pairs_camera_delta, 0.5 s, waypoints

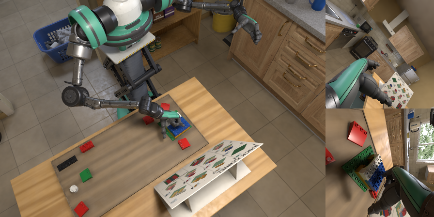R 54 106 1158, 29 87 40, 79 -45 42, 70, tips 15 -12 123, 10 103 124, 6 44 74, -10 40 66, -22 39 60. L 401 -354 1144, -43 79 -42, -90 -37 23, 96, tips 15 12 123, 21 -106 124, 4 -106 125, -13 -107 122, -28 -104 102. Base. Camera 2014, -4 -50 -86

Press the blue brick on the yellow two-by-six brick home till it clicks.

R: position x=-8 y=-2 z=-20 rotation rx=-0.7 ry=-3.0 rz=+1.9 grip=-1 thumb thumb_x=+0 thumb_y=+0 thumb_z=+0 index index_x=+12 index_y=+3 index_z=+0 middle middle_x=+0 middle_y=+0 middle_z=+0 ring ring_x=+0 ring_y=+0 ring_z=+0 little little_x=+0 little_y=+0 little_z=+0 | L: position x=+3 y=+3 z=+0 rotation rx=+0.1 ry=-0.1 rz=+0.1 | base forward=+0 left=+0 turn_left=+0.0
